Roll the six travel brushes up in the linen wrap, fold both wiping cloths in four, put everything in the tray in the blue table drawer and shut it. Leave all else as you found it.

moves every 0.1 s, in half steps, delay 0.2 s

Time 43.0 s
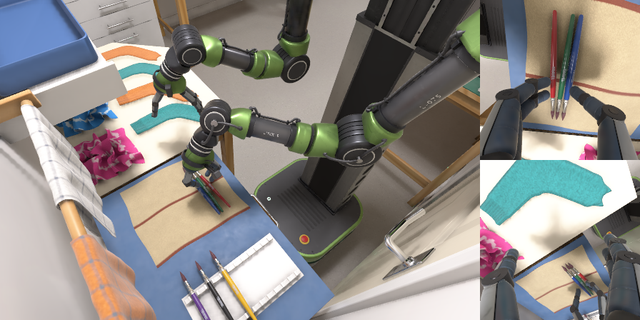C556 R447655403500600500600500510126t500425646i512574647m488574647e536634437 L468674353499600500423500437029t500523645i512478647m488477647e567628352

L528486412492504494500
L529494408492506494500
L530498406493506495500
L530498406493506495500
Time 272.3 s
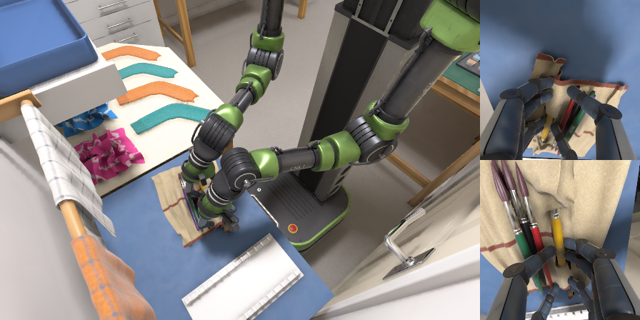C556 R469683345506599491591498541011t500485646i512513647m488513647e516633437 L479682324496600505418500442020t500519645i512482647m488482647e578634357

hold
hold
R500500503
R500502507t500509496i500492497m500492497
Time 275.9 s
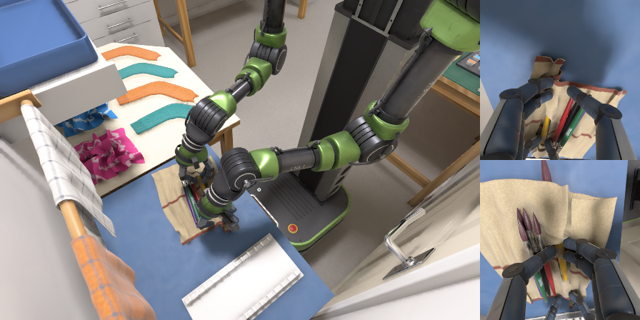C556 R464682358506599491591498541011t500486645i512514646m488513646e519634445 L479682324496600506418500442020t500519645i512482647m488482647e578634357

Rt500497500
Li500495502
hold
Rt500503499i500499500m500498499
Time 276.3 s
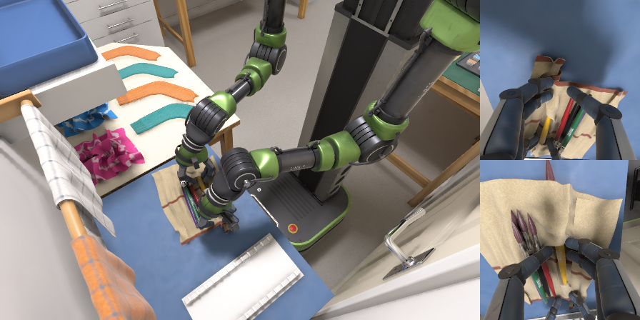C556 R464682358506599491591498541019t500481645i512516646m488517646e519634445 L479682324496600506418500442020t500519645i512482647m488482647e578634357

Rt500507498i500496499m500495499
Rt500511497i500493498m500492498
R501494498t500508497
R503492495t500504499i500496499m500497499
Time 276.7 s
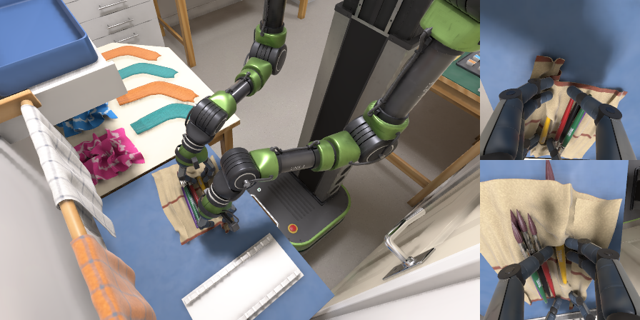C556 R464682358506599491591498541016t500483644i512515646m488516646e519634445 L479682324496600506418500442021t500519645i512482647m488482647e578634357

R508492486t500496502i500501501m500502501
R512496479i500502501m500504501
R515498476
R516500474t500497501i500504501m500504501
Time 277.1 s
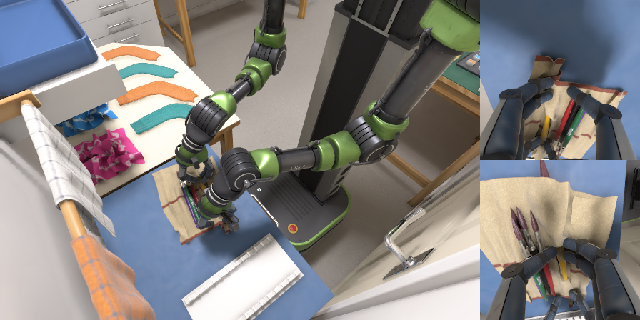C556 R464681357506599491591498541008t500487643i512513645m488511645e519634444 L479682324496600505418500442021t500519645i512482647m488482647e578634357

R516500474
R516500474
R515500476i500501500
R513500475
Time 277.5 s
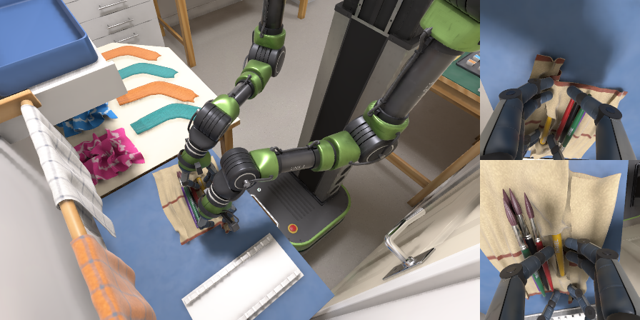C556 R467681353506599491591498541017t500483646i512516647m488516646e518634442 L479682324496600505418500442021t500519645i512482646m488482647e578634357

R514500473500500500500 Li500496502
R512502476
R509506484
R506508492
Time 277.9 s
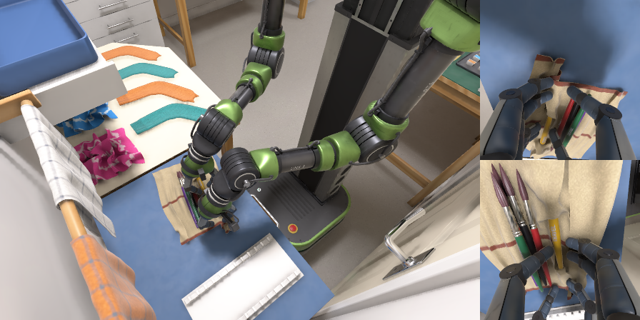C556 R469681347506599491591498541018t500482646i512517647m488517646e517633438 L479682324496600505418500442021t500519645i512482646m488482647e578634357

Li500496503
hold
hold
Rt500505500i500496500m500496500 Li500496502
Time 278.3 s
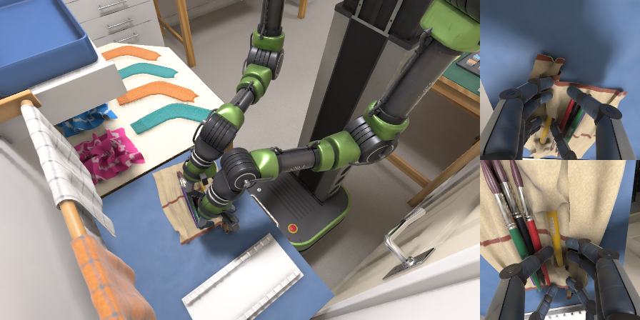C556 R470683346506599491591498541018t500482646i512517647m488517646e517633437 L479682324496600506418500442021t500519645i512482647m488482647e578634357

Ri500495500m500495500
Rt500506500
Rt500506500i500495500m500495500
Rt500501500i500495500m500495500
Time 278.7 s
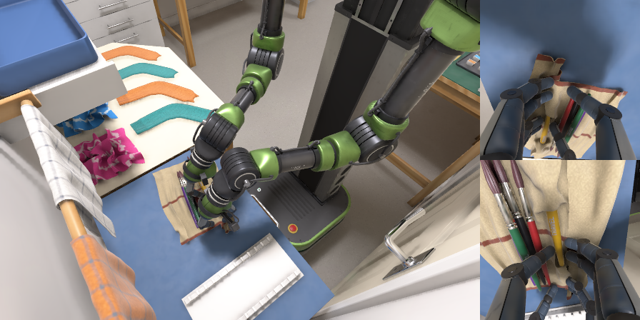C556 R470683346506599491591498541011t500486646i512513646m488513647e517633437 L479682324496600506418500442020t500519645i512482647m488482647e578634357

Rt500505498i500497499m500497499
Rt500511495i500493497m500493497
Rt500516493i500490495m500490495 Li500495502
Rt500516493i500489495m500489495
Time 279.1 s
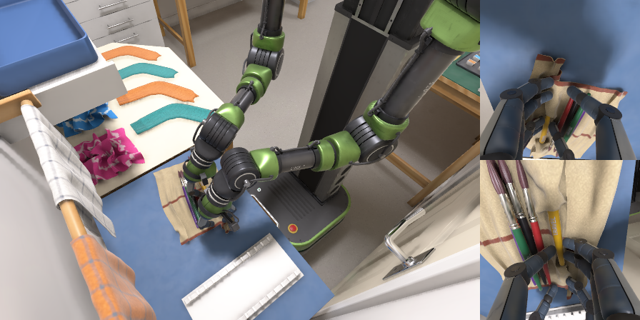C556 R470682346506599491591498541008t500487646i512512647m488511647e517633437 L479682324496600506418500442020t500519645i512482647m488482647e578634357

Rt500514494i500489496
Rm500489496
hold
hold
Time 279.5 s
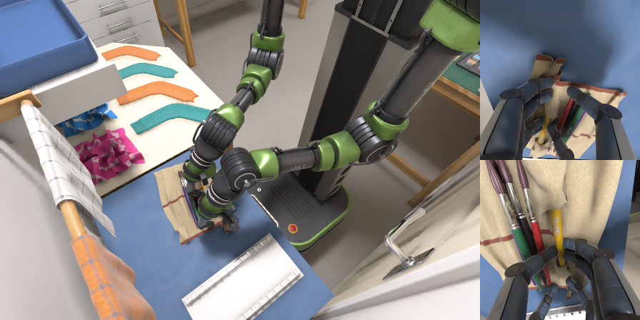C556 R470683346506599491591498541006t500489645i512512647m488511647e517633437 L479682324496600506418500442020t500519645i512482647m488482647e578634357

R500500503
R498500506 Li500496501
R495500511
R495500514
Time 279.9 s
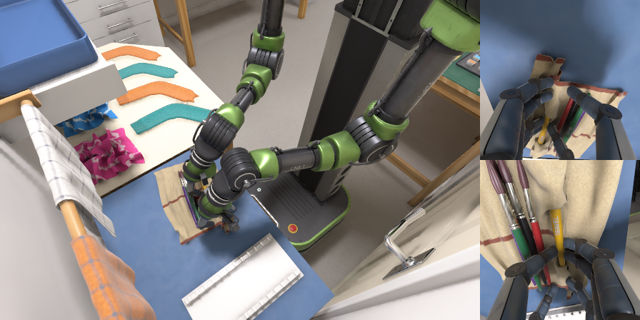C556 R470683346506599491591498541006t500489645i512512647m488512647e517633437 L479682324496600506418500442021t500519645i512482647m488482647e578634357

R494500515
R494498515 Li500496502
R493498517
R494498518
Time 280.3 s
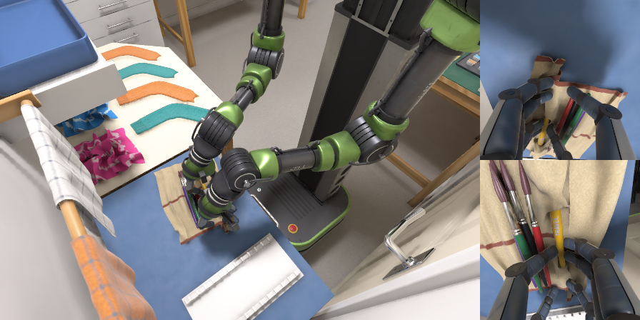C556 R469683348506599491591498541006t500489645i512512647m488512647e517633439 L479682324496600506418500442021t500519645i512482646m488482647e578634357

R494500518 Li500496503
R493500517
R493500517
R493498517
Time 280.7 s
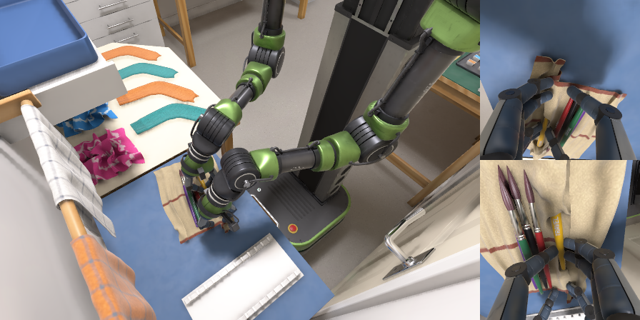C556 R468683350506599491591498541006t500489645i512512647m488512647e518634440 L479682324496600506418500442021t500519645i512482646m488482647e578634357

R494498518
R493500517
R493500517
R493500517
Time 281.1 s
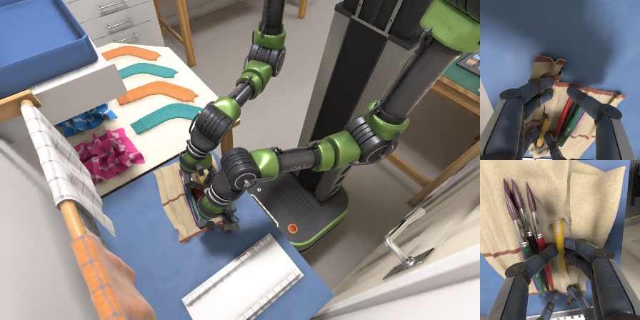C556 R467682353506599491591498541006t500490645i512512647m488512647e519634443 L479682324496600506418500442020t500519645i512482647m488482647e578634357

R493500517
R493500517
R494500515
R496500512 Li500495502
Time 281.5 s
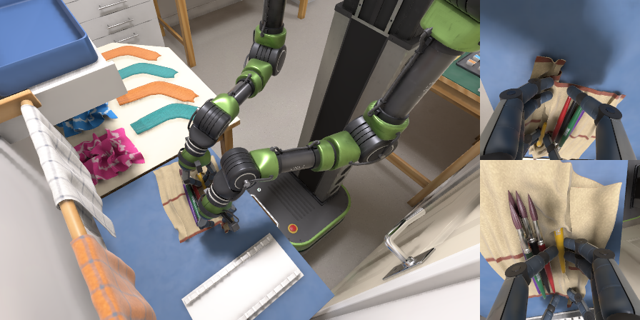C556 R466682356506599491591498541006t500490645i512512647m488512647e519634444 L479682324496600506418500442020t500519645i512482647m488482647e578634357

hold
R499498504
hold
hold
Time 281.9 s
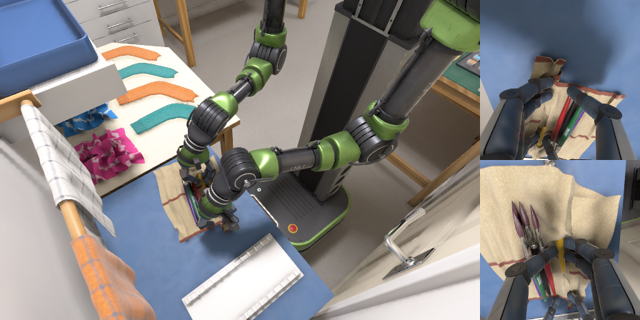C556 R465683358506599491591498541006t500490645i512512647m488512647e520634445 L479682324496600506418500442021t500519645i512482647m488482647e578634357

hold
Rt500511495i500490496m500490496
Rt500503498i500496498m500497498
Rt500494500i500503499m500504499
Rt500491501i500506500m500506500
Rt500491501i500507500m500507500
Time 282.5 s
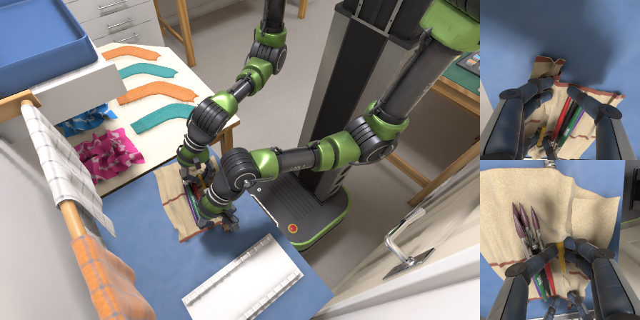C556 R465682358506599491591498541006t500489645i512513647m488512647e520634445 L479682324496600506418500442021t500519645i512482647m488482647e578634357

Ri500506500m500504500
Rt500497500i500505500
hold
Ri500501500
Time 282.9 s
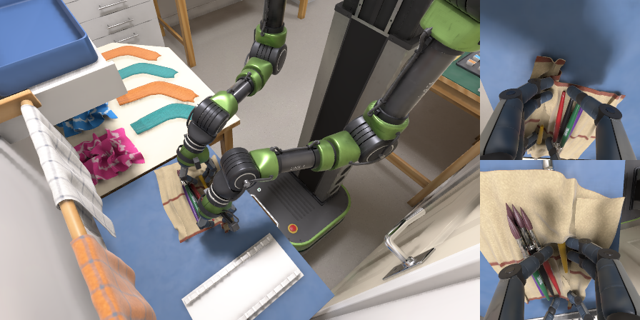C556 R465682358506599491591498541021t500481646i512518646m488518647e520634445 L479682324496600506418500442021t500519645i512482647m488482647e578634357

Ri500499500
Rt500501500i500499500
Rt500504499i500497499m500497499
Rt500507498i500495499m500495499
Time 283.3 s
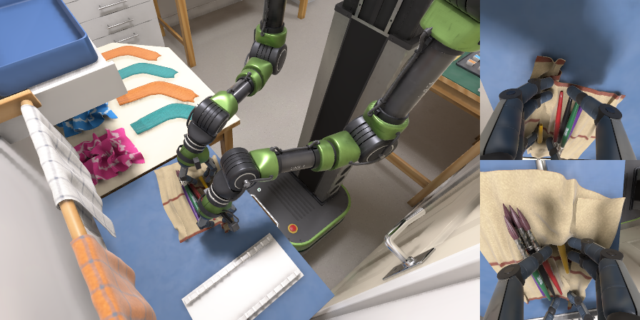C556 R465682358506599491591498541023t500480645i512520646m488518646e520634445 L479682324496600506418500442021t500519645i512482647m488482647e578634357

hold
Rt500503500i500498500
R500492500m500499500
R500484500t500497502i500502501m500502501
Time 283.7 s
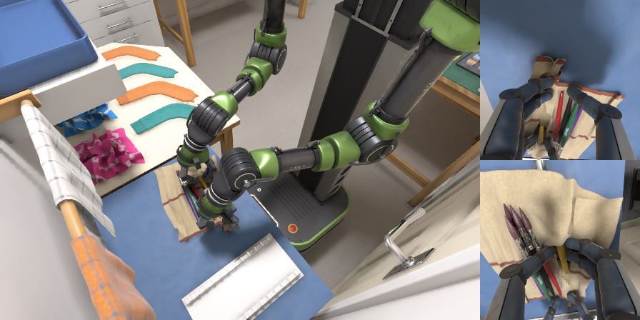C556 R465682358506599491591498541012t500486644i512516645m488514646e520634445 L479682324496600506418500442021t500519645i512482647m488482647e578634357

R500472500m500501501
R499464504t500495501i500503501m500504501
R494466518502500501500
R487476532503500502500
